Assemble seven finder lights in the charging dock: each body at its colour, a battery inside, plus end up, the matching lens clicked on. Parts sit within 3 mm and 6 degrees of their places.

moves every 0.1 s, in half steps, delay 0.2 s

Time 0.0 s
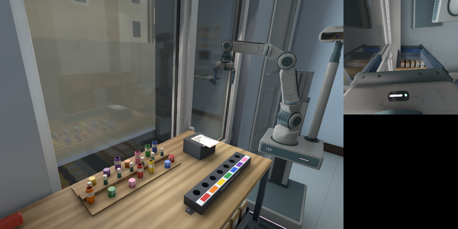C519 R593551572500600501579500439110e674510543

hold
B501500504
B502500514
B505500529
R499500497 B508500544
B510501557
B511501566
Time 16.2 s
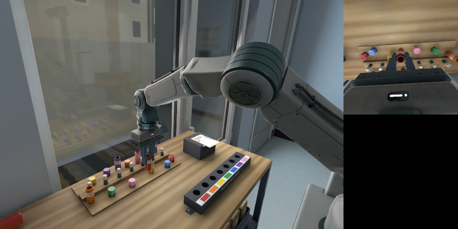C519 R492594397500600501432501427023e544505336

R592492447e561438457
R594498448e563442463
R594502448e565446468
R591506449e565452473
R581516453e555464481
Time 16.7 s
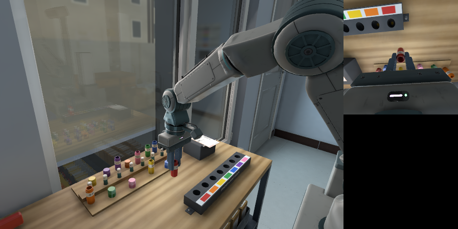C519 R513593385500600501432501427023e561488326

R566528462e536478488
R540530479e512492497
R515526491e495502502
R503516499e490506502
R500508500e495504502
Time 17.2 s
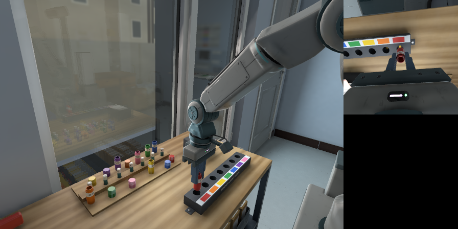C519 R528599378501600501432501427023e569483324

Re499502502
hold
hold
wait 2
R498502504
R498506505
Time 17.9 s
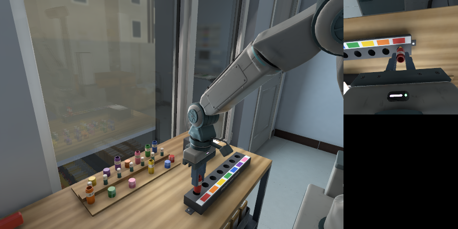C519 R528600378501600501432501427023e568484324

R498514504
R499520502
R500524500
R500526500
R502524501
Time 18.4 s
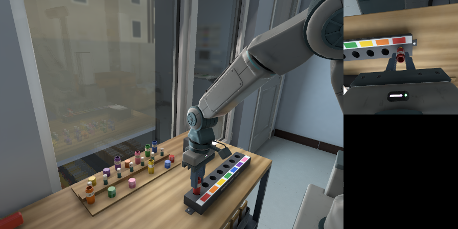C519 R527603378501600501432501427023e565486325

R500520500
R501514498
R501508498
hold
hold
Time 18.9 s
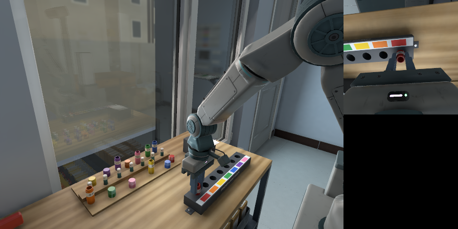C519 R527608378501600501432501427023e562487326

hold
R500500500499500502512
hold
R500500500500500500500
hold
hold
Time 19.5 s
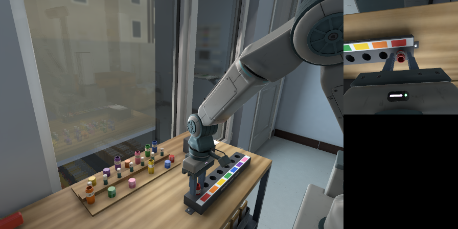C519 R527608378500600500432500427035e562487326

hold
R502480501
R500460500
R496438500
R485430500
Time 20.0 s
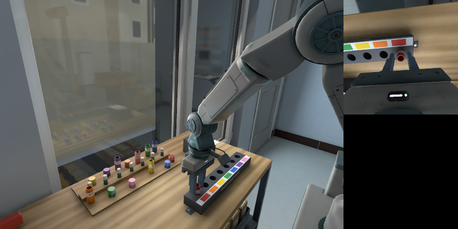C519 R527603378500600501432500427035e565486325

R455438497e508496482
R423456496502500501500e478516481
R400476494e455532484
R392490495503500503500e446540489
R391498494504500506500
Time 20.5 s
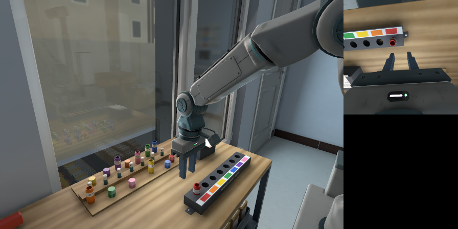C519 R513591377500600502432501427035e565486321

R389500493506498507500
R389500493506498507500
R389500493506500507500
R390500496506500507500
R390500496506500507500
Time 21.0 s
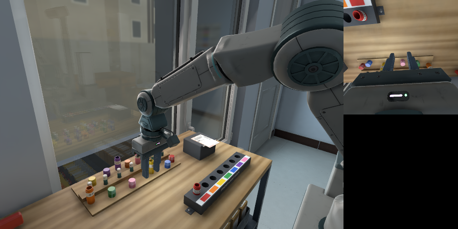C519 R484590375495600506432501427035e550498320

R390500496506500507500
R389500493506500507500
R389502493504500506500
R392506495504500506500
R413520498
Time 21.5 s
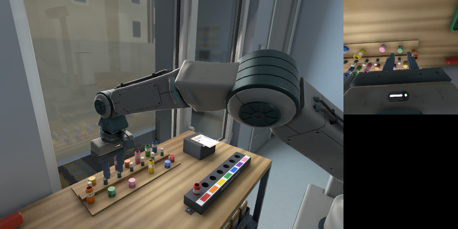C519 R456591373490599510432501427035e537516325

R437534498
R466536498
R487530500
R498516499
R502508501
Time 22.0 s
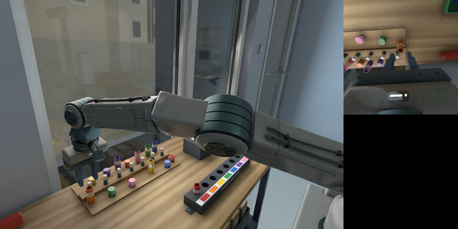C519 R441598372489599511432501427035e529531332

hold
hold
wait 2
R500510500
R500522500
R500534500
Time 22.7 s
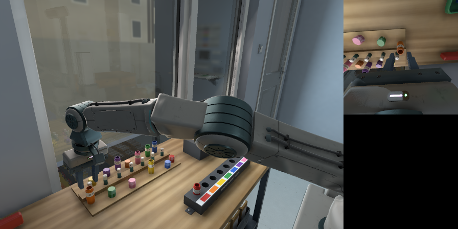C519 R442599373488599511432500427035e529531332

R500538500
R500532500
R500524500
R500512500
R500506500
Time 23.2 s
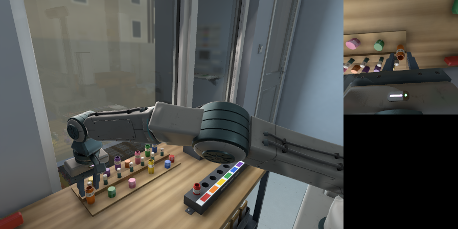C519 R442608373489599511432500427035e528534331

hold
R500500500500498500478
R500500500
R500500500500500500500
hold
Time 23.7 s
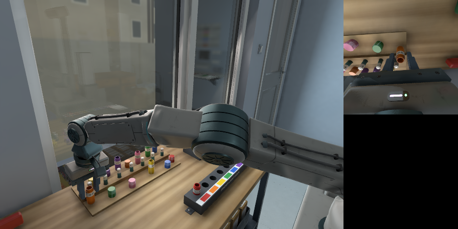C519 R441609373488599511433500426023e528535331

hold
hold
R502480501
R506460501e506482492
R529440504
R556436508
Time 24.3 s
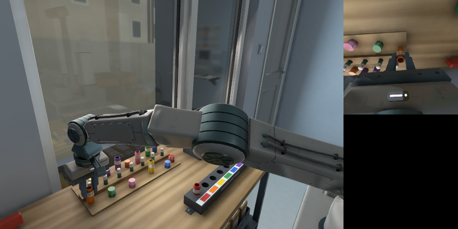C519 R442606373489599511432500426023e528533331

R582442513
R597456513
R605472515
R609482517
R611490517
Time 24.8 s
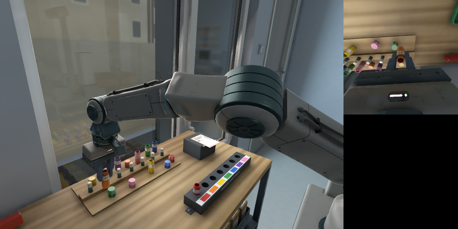C519 R462592376488599511433500426023e540510322

R609496517
R609498517e555444490
R611500517
R610500515
R611498517
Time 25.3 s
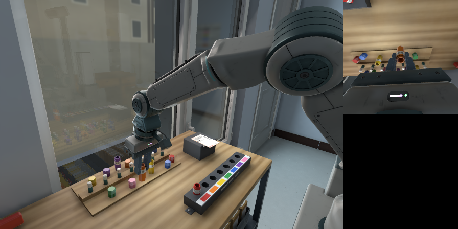C519 R491591381488599511433500426023e555494320

R609500517
R609500517
R609504517
R606510518
R595524514
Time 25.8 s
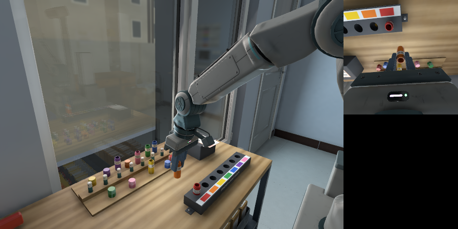C519 R516591385488599511433500426023e572481324

R578536511
R548536506
R520530505
R504518502
R500508500
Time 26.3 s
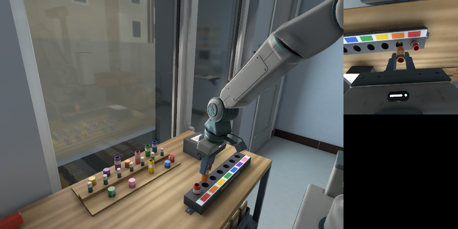C519 R536597388488599511432500426023e577478329

hold
hold
R498500499
hold
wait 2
R500504500
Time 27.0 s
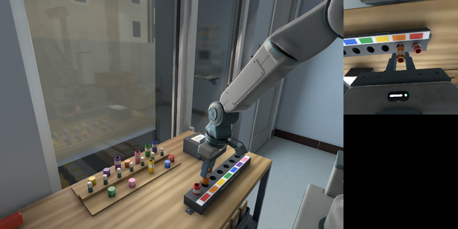C519 R536599388489599511432501426023e577479330

R500510500
R500518500
R500522500
R500522500
R500522500
R500522500
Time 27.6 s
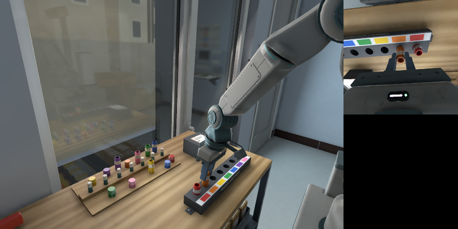C519 R536604388489599511432501426023e573480331

R500520500
R500512500
R500508500
hold
hold
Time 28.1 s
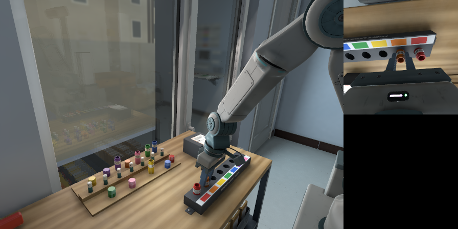C519 R536608388489599511432500426023e571482333

R500500500500500500511
hold
hold
hold
hold
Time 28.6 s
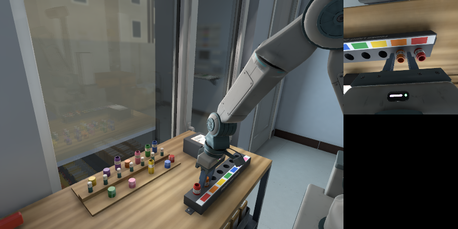C519 R536608388489599511432500426034e571482333

hold
R500482500e507496485
R500462500
R495444502
R482436510
R454446523498500499500
R426462537497500497500
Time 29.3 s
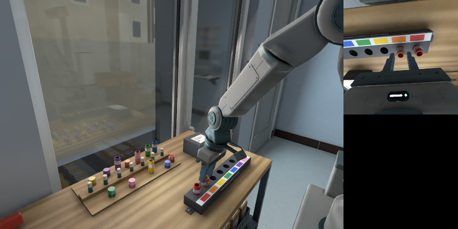C519 R534598389488599511432500426034e576479329

R409482546494500493500
R405494549493500492500
R406500547491500491500
R406500547491500491500
R404502547493500492500
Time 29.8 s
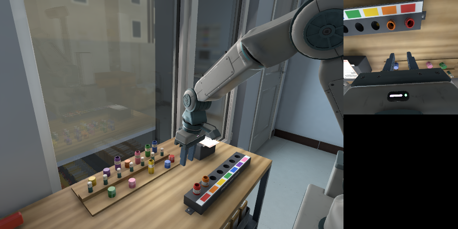C519 R512593400494600506432501426034e559490333

R407504546494500493500e431578546
R415514543495500496500
R425522539
R453526527
R478524510
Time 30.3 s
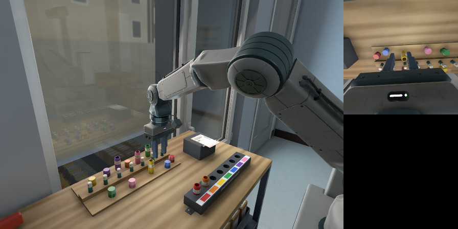C519 R489596411501600500432501426034e542510345

R495516502500500500500
R500506500500500500500
R499502502
hold
hold
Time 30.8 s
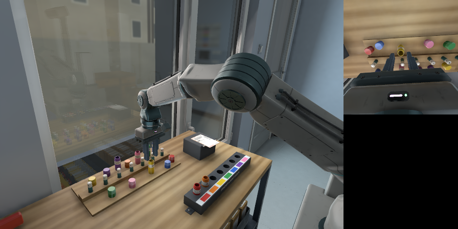C519 R487599412501600500432501427034e540513347

R500510500
R501522498
R501532498
R500536500
R500530500
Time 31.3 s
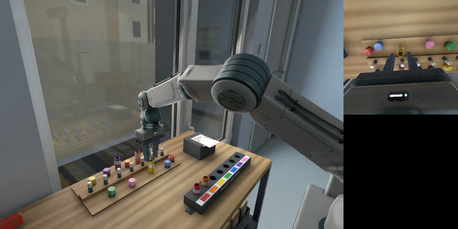C519 R486602412501600500432501427034e539515348

R500522500
R500512500
R502506501
hold
R500500500
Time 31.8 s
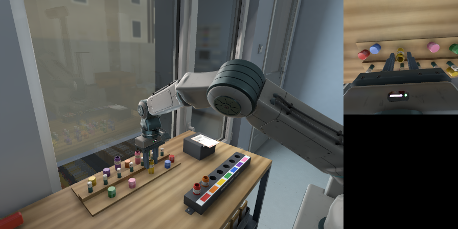C519 R486608412501600500432501426034e538517348

R500500500500500500479
hold
hold
hold
hold
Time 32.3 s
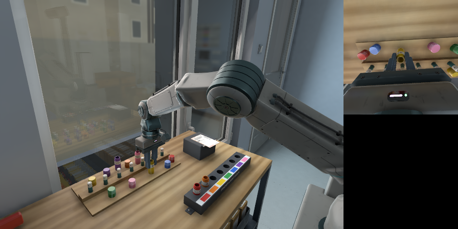C519 R487608412501600500432501426023e538517348

hold
R503482499
R508464497
R535446492
R563444482
R583450476e546428462
R595462475e550432461
R600476473e554436468
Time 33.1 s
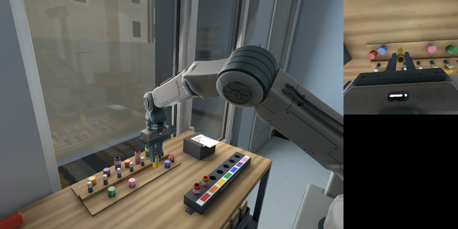C519 R498597409500600501432500427023e546504343

R603484472e557440471
R603490472e557446476
R602496474
R602500474
R600504473
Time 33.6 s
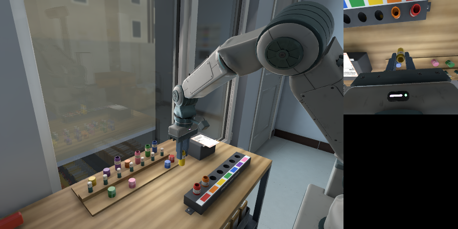C519 R524593403500600501432501427023e561489336

R590516475
R573528478
R543530489
R517526497
R503516499
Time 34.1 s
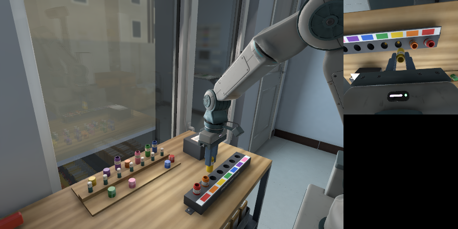C519 R544596398500600501432501426023e572481336

R500508500
hold
hold
hold
hold
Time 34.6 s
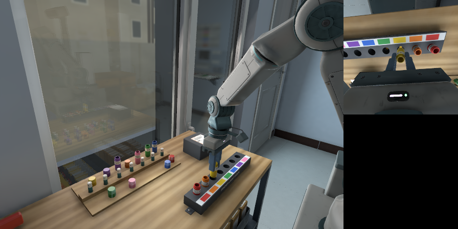C519 R545599398501600501432501426023e570482336

hold
R500504500
R500510500
R500516500
R500520500
R502524501
R502524501
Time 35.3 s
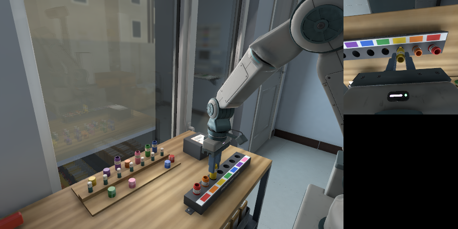C519 R545602397501600500432501426023e568483337

R500522500
R500518500
R500514500
R500508500
hold
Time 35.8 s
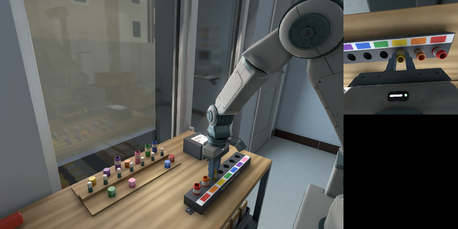C519 R545608398501600500432501426023e565486339

hold
R500500500500500500511
hold
hold
hold
hold
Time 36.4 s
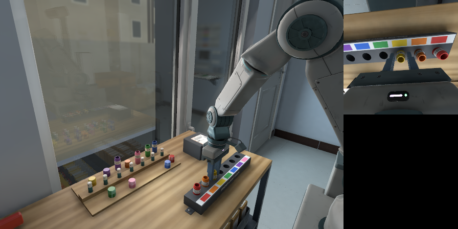C519 R545608398501600500432501426034e565486340

hold
R500484500
R497464501
R488444508
R473438521e510492483
R448446538502500501500e485508495
R428462553e462526511
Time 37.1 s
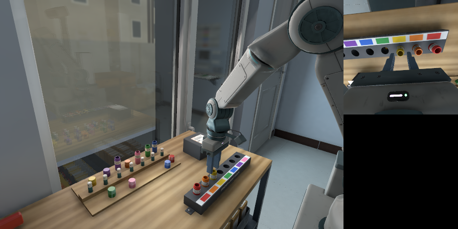C519 R542598399500600501432501426034e569483337

R415480560501500503500e448538527
R414492564503500503500
R412496563503500503500
R412498563505500504500
R412500563504500506500
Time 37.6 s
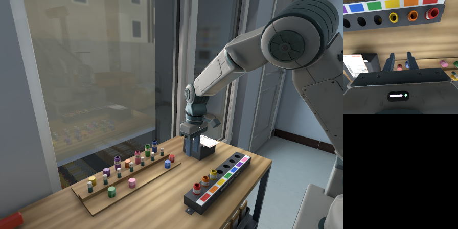C519 R521592414499600502432501426034e557493343

R412500563504500506500
R412500563504500506500
R412502563504500506500
R414502564505500504500
R414504564505500504500
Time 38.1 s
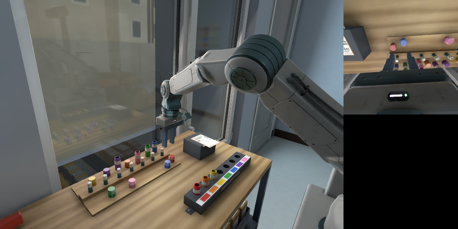C519 R498593430495600505432500426034e546508356

R420512560
R431522550
R457528531
R481526513
R497514503
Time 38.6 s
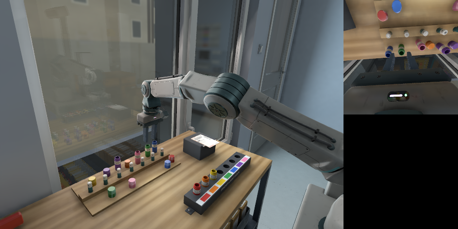C519 R480598443494600507432501426034e540529372

R499506502
hold
hold
hold
R500510500
R501522498
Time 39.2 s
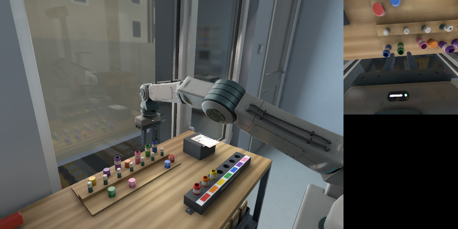C519 R479599444493600507432500426034e540530373

R501534498e490514493
R500536500
R500532500
R500524500
R500512500
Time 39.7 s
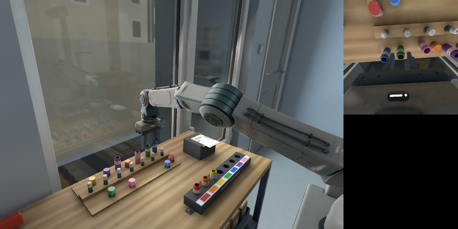C519 R479607444493600507432500426034e538533372

R500506500
R500502500
R501502498500500500479
hold
hold
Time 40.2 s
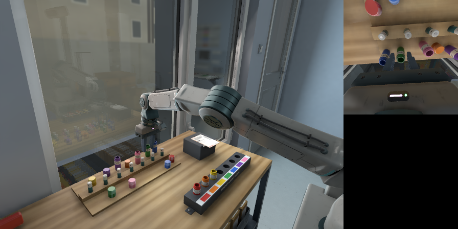C519 R479609444493600507432500426023e538534372

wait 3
R500480500
R502456501
R505434498
R514428493
R544444476
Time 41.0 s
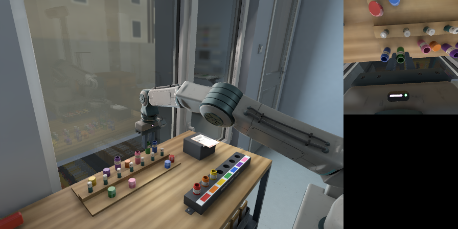C519 R480599443493600507432500426023e539530372

R577466460
R597484450
R603494448e533414432
R605500447e537424438
R605500447e545430446
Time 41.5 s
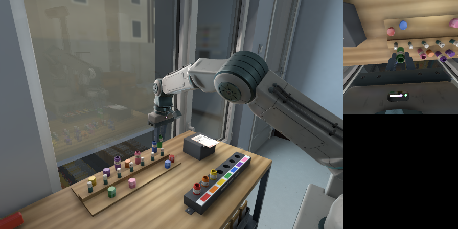C519 R498593434492599507432500426023e546508357

R605500447e551432455
R605500447e556436459
R604500446e559440463
R605500449e561444466
R605500449
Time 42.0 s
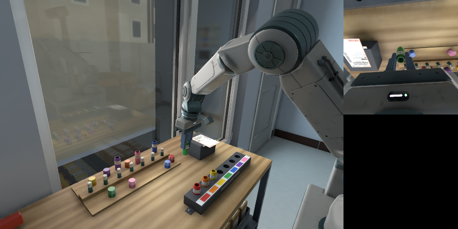C519 R528592419492599507432500426023e560490345

R603502448
R594512453
R580524459
R551530475
R522530490
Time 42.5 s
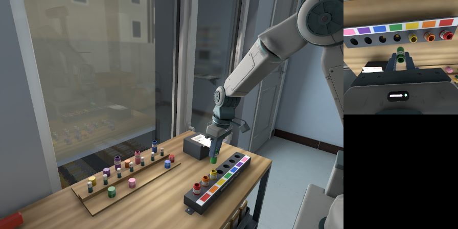C519 R551595408493599507432500426023e576479341

R504520500
R500510500
hold
hold
hold
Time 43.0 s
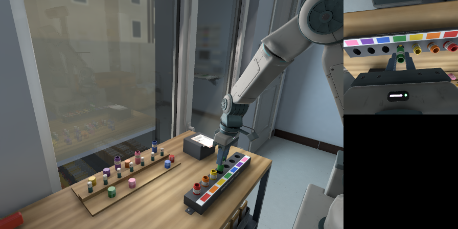C519 R554599407493599507432501426023e576480342

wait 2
R500504500499500502500
R500510500
R500516500
R500520500
R500524500
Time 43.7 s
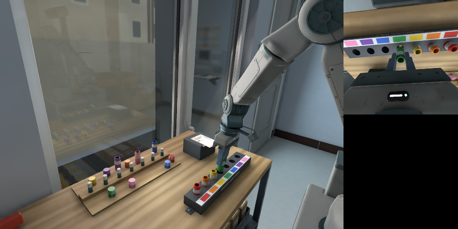C519 R554601407492599507432500426023e575480343

R500524500
R500522500
R500518500
R500514500
R500508500
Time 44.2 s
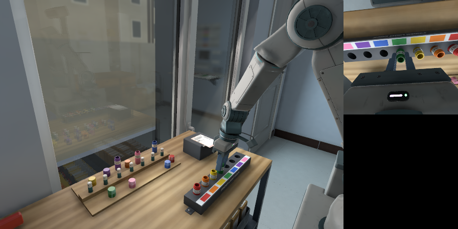C519 R554607407492599507432500426023e572482346

hold
hold
hold
R500500500500500500512
hold
hold
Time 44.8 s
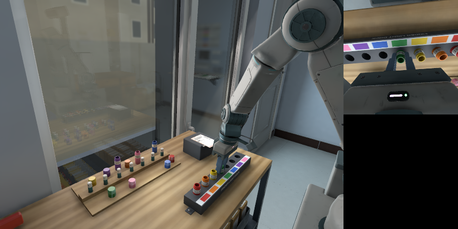C519 R554608407492599507432500426027e572483347

hold
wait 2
R500482500
R497462501
R487442509
R471438520
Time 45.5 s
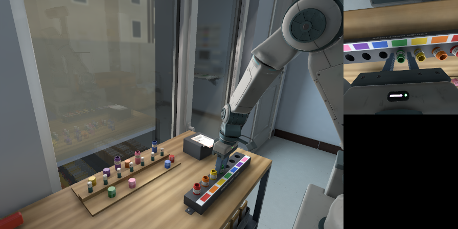C519 R554604407492599507432500426035e573481345

R446448537e481510489
R426464552e453528507
R413480561e440540521
R412490563e438546531
R412498563e438552535
